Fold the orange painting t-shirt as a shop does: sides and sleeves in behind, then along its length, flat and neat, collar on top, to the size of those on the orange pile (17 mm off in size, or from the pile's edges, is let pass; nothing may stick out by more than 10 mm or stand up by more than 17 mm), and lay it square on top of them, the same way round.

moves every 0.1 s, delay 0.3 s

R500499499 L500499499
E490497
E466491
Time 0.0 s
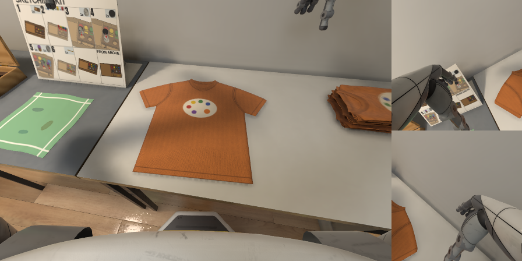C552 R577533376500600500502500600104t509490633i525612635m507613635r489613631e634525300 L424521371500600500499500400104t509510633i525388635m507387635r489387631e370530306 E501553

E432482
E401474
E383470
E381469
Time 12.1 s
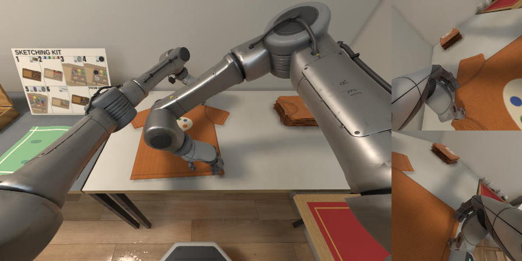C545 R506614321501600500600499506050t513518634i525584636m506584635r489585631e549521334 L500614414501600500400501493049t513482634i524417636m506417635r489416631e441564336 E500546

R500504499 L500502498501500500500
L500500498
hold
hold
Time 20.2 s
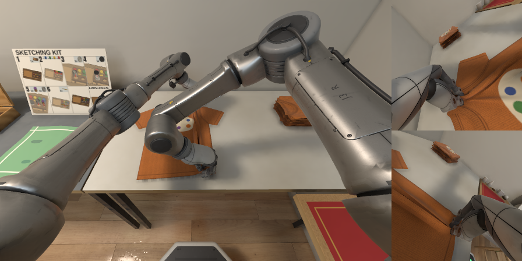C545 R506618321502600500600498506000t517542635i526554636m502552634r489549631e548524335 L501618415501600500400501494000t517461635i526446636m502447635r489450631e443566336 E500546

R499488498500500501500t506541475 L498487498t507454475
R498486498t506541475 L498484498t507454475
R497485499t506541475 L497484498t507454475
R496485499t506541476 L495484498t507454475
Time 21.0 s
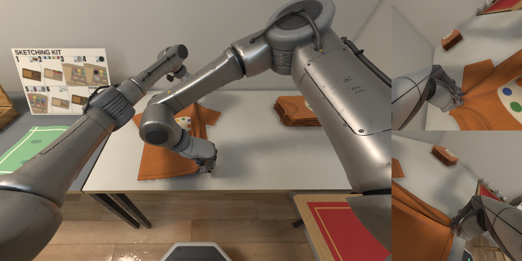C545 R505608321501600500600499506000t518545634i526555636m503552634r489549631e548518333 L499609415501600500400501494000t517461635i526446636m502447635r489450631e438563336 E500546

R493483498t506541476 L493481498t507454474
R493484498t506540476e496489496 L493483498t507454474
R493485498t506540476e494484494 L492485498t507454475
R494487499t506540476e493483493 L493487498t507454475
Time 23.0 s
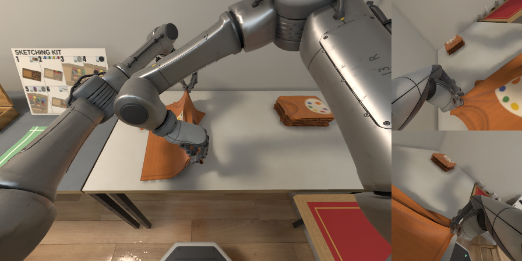C545 R498594320500600500600500506000t518545634i526555636m503552634r489549631e544506329 L491594414501600499400501494000t517461635i526446636m502447635r489450631e433557336 E500546

R495478498t506540476e497480490 L494478497t507454474
R494475498t506540476e495473485 L494474497t507454474
R493471497t506540476e497477487 L493469496t507454474
R493468496t506540476e499480488 L493467495t507454475
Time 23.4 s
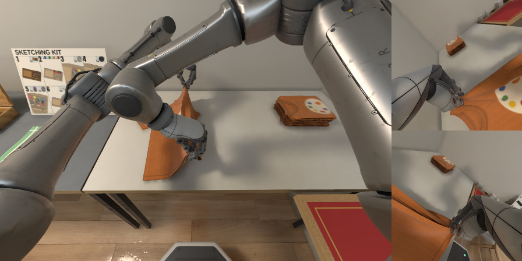C545 R496587320500600500600500506000t518545634i526555636m503552634r489549631e544499325 L489587414501600499400501494000t517461635i526446636m502447635r489450631e431553336 E500546

R494466496t506540476e498474483 L494466496t507454475
R495465495t506540476e498471479 L495465495t507454474
R496464494t506540476e498470476 L496464493t507454474
R499465494500499501500t506540476e502475479 L494465493500499500500t507454474
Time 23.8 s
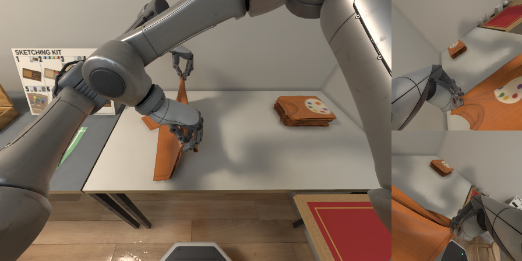C545 R493575319500600500600500507000t518545634i526555636m503552634r489549631e543491321 L486576413501600500400501494000t517461635i526446636m502447635r489450631e430547337 E500546

R506468494500495501500t506540476e512480485 L489467492500495501500t507454475
R514471494500491501500t506540476e518478483 L485471490500491502500t507454475
R520474495500488502500t506540476e525477480 L481474488499488502500t507454474
R525476495500486502500t506540476e534483485 L479476486499486502500t507454474e471493492
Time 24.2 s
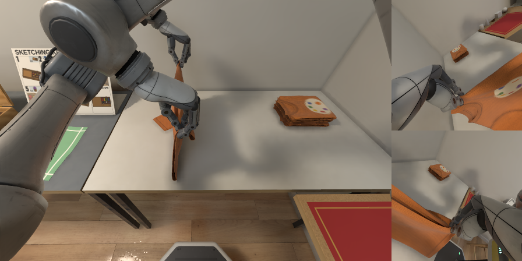C545 R491558317499600500600501508000t518545634i526555636m503552634r489549631e544476309 L483559411501600500400501492000t517461635i526446636m502447635r489450631e427538336 E500546

R528478497500484502500t506540476e540490490 L478478484499484502500t507454474
R530481499499483502500t506540476 L477480482499483502500t507454475
R531483500499483502500t506540476 L477483479499483502500t507454475
R531485502499483501500t506540476 L478485476498483502500t507454474
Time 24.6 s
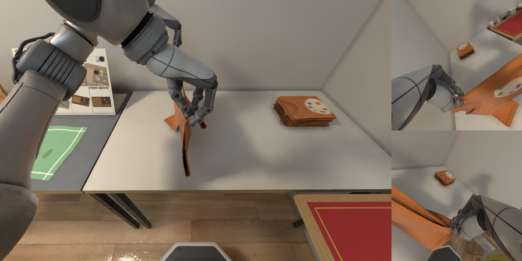C545 R500548316497600499596503527000t518545634i526555636m503552634r489549631e559467301 L474548406497600499404497473000t517461635i526446636m502447635r489450631e413535333 E500546

R530487503499482501500t506540476 L480486474498483502500t507454474
R529488504499482502500t506540476e545506491 L482487473498482502500t507454474
R529489504499483502500t506540476e544508489 L484488471498483502500t507454474
R528490505499483501500t506540476 L485490469498483502500t507454474
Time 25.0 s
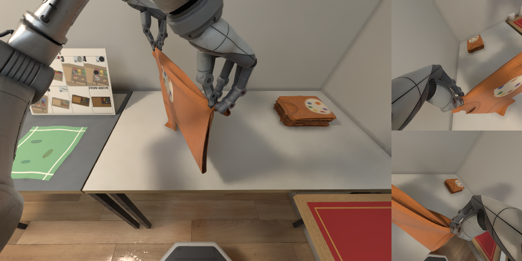C545 R512541316494600497587507549000t518545634i526555636m503551634r489549631e574467299 L465542398495600497413494451000t517460635i526446636m502447635r489450631e402535328 E500546

R526491506499484501500t505540476 L486491468497483502500t507454474
R523492506499485501500t505540476 L488492468497484502500t507455474
R522494506498485501500t505540476 L491493467497485502500t507455474
R521495506498485501500t505540476 L492493465497485501500t507455475
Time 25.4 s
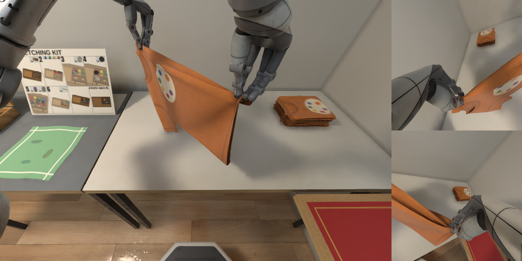C545 R525536319493599493568510572000t518546634i526555636m503551634r489549631e598472293 L456537384494600493431491428000t517460635i526446636m502447635r489450631e387532319 E500546

R519495506499485501500t505539476 L494494465497486501500t507455475
R518495505499486501500t505539476 L496495465498486501500t506455475
R516496504499487501500t505539476e523513489 L497495464498486501500t506455475e488484484
R515497503499487501500t505539476e520512489 L499496464497487501500t506455475e487477481
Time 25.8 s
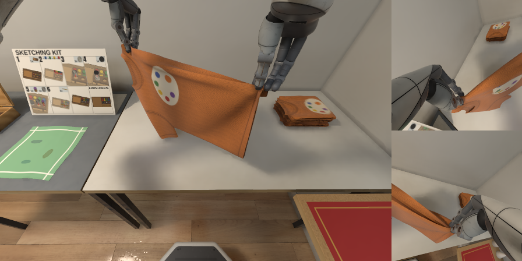C545 R533534322493599488552514584000t518546634i527555636m503551634r489549631e609478290 L452534371494599489448487416000t517460635i526446636m502447635r489450631e381530314 E500546

R514497502498487501500t505539476e518512491 L500496463497488501500t506455475e491479484
R513498501498488500500t505539476 L502497464497489501500t506455475e493483486
R512499500499489500500t505539476 L503498465497489501500t506455475e494479484
R511499499499490501500t505539476e514514496 L504498465497490500500t506455475e495479484
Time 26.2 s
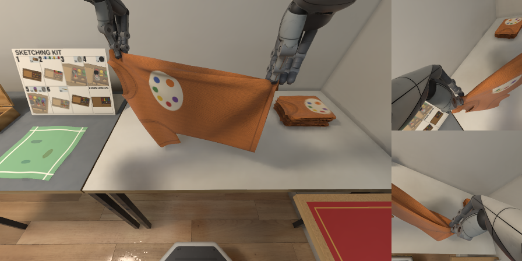C545 R541532324495599485531516594000t518546633i527556636m503551634r489549631e621485284 L451533354496599485469484406000t517460635i526446636m502447635r489450631e374521305 E500546

R510499497499490501500t505539476 L505498465498491500500t506455475
R510500495499491500500t505539476 L505499467498491500500t506455475
R508500494499493500500t505539476 L506499470498493500500t506455475
R507500494499494500500t505539476 L506499473498494500500t506455475
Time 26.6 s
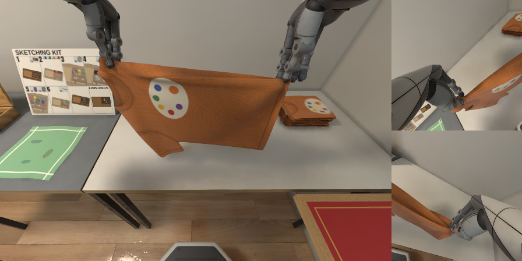C545 R547532325497598481515519597000t518547633i527556636m503551634r489549631e627490282 L452533339498598482485481403000t517460635i526446636m502447635r489450631e371513298 E500546

R506501494499495500500t505539476 L505500477498495500500t506455475
R505501493500496500500t505539476 L504500481499497500500t506455475
R503500494500498500500t505539476 L504500485499498500500t506455475
R502500495499498500500t505539476 L503499489499498500500t506455475
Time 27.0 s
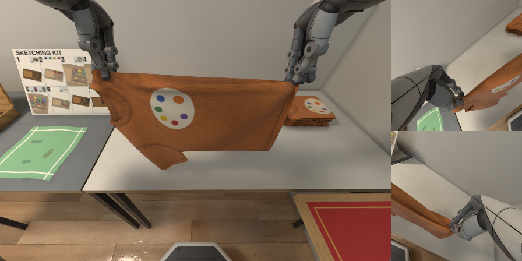C545 R550532323499598480504520598000t518547633i527556636m503551634r489549631e631493278 L455533326500598480496480402000t517460635i526446636m502447635r489450631e371508295 E500546

R502500496t505539476 L502499492t506455475
Rt505539476 L501499495t506455475
Rt505539476 Lt506455475
Rt505539476 Lt506455475
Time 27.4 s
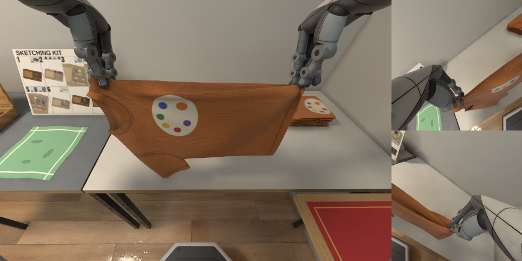C545 R552533321500598479500521598000t518547633i527556636m503551634r489549631e633494277 L456533321501598479500479402000t517460635i526446636m502447635r489450631e372506295 E500546

Rt505539476 Lt506455475
Rt505539476 Lt506455475
Rt505539476 Lt506455475
Rt505539476 Lt506455475
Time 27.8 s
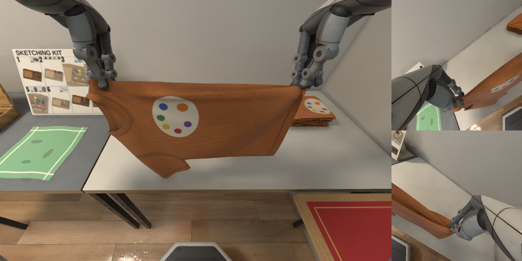C545 R552533320500598479500521598000t518547633i527556636m503551634r489549631e633494277 L457533320501598479500479402000t517460635i526446636m502447635r489450631e372506295 E500546

Rt505539476 L500500499t506455475
Rt505539476 L500500500t506455475
Rt505539476 Lt506455475
Rt505539476 L499499499t506455475
Rt505539476 Lt506455475
Rt505539476 Lt506455475
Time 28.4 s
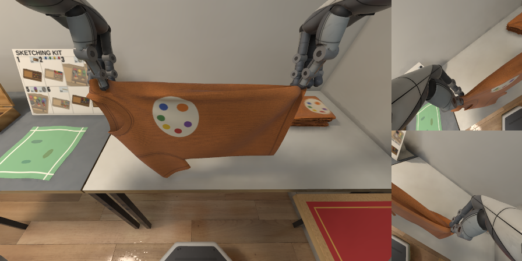C545 R552533320500598479500521598000t518547633i527556636m503551634r489549631e633494277 L457533320501598479499479402000t517460635i526446636m502447635r489450631e372506295 E500546

Rt505539476 Lt506455475
Rt505539476 Lt506455475
Rt505539476 Lt506455475
Rt505539476 Lt506455475
Rt505539476 Lt506455475
R500501500t505539476 L500500499500499501500t506455475
R500503501500499500500t505539476 L501501500t506455475
R500506502t505539476 L501504502t506455475
R500508504t505539476 L500508504t506455475
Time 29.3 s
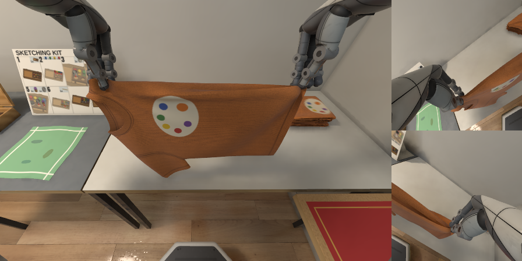C545 R552533320500598479500521598000t518547633i527556636m503551634r489549631e633494277 L457533320501598479500479402000t517460635i526446636m502447635r489450631e372506295 E500546

R499511506499500499500t505539476 L499511506499500500500t506455475
R499514509t505539476 L499514508t506455475
R500517512499500500500t505539476 L500518512499500500500t506455475
R500519514499500500500t505539476 L500520514499500500500t506455475
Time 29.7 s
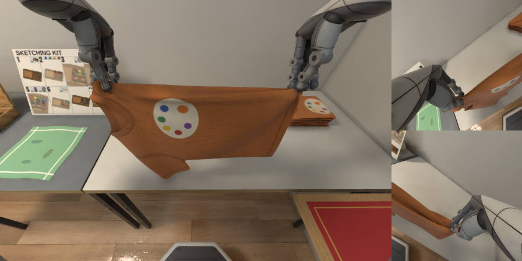C545 R552536322500598479499521598000t518547633i527555636m503551634r489549631e633495279 L457536322500598478500478402000t517460635i526446636m502447635r489450631e372508297 E500546

R500521516499500500500t505539476 L500521516499500500500t506455475
R500521517498500500500t505539476 L500521516498500500500t506455475
R500520517t505539476e497505511 L500520517t506455475
R500520517499500500500t505539476e497504510 L499520518499499500500t506455475
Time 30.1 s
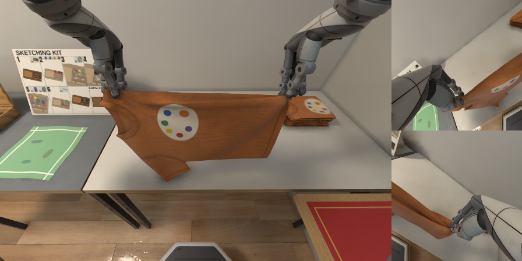C545 R552544328501597476500524597000t518547633i527555636m503551634r489549631e632498283 L457544328500597476500476403000t517460635i526446636m502447635r489450631e372514300 E500546

R500519517499500500500t505539476 L499520517499499500500t506455475
R500519518499500500500t505539476 L500520517499500500500t506455475
R500519519499500501500t505539476 L500519518499500500500t506455475
R500519518t505539476 L500519519499500500500t506455475
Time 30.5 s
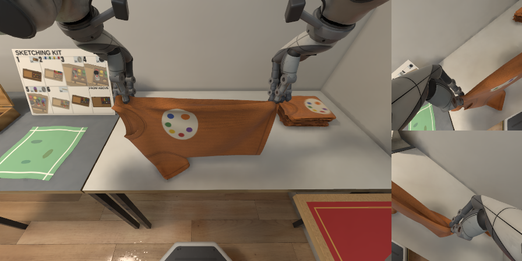C545 R552552335501596474500526596000t518547633i527555636m503551634r489549631e631499286 L457552335500596473501473404000t517460635i526446636m502447635r489450631e372519302 E500546

R500519518499500500500t505539476 L499519519499500500500t506455475
R500518519t505539476 L499519518t506455475
R500518519499500500500t505539476 L500519519499500500500t506455475
R501519519499500500500t505539476 L500519519t506455475
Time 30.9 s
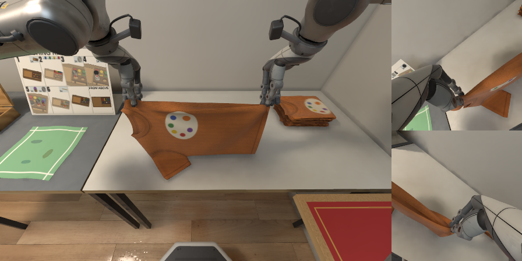C545 R551562345500596471499529596000t518547633i527555636m503551634r489549631e628504294 L457562344500596470501470404000t517460635i526446636m502447635r489450631e374527307 E500546

R500519519499500500500t505539476 L500518519499500500500t506455475
R500518519t505539476 L499518519t506455475
R500517519499500500500t505539476e491508514 L499518519499499499500t506455475
R500518519t505539476e491508514 L499518519t506455475
